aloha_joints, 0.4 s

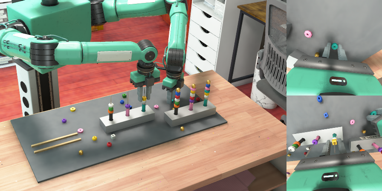R joints 106 9 -103 75 -72 85 -101, 639 34 112, 0 0 -100, 25 97 0, 25. L joints 107 37 -116 93 -77 73 -116, 635 212 22, 0 -1 -100, -23 97 -1, 25. Torso joints 675. Camera 1613 -985 1035, -58 60 -54, 70 71 4
[1.864, 0.645, -2.028, 1.616, -1.338, 1.282, -2.023, 0.23, 1.853, 0.150, -1.790, 1.311, -1.256, 1.478, -1.769, 0.23, 0.675]

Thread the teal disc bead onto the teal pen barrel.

[1.861, 0.644, -2.027, 1.612, -1.334, 1.284, -2.026, 0.17, 1.853, 0.150, -1.790, 1.311, -1.256, 1.478, -1.769, 0.23, 0.675]
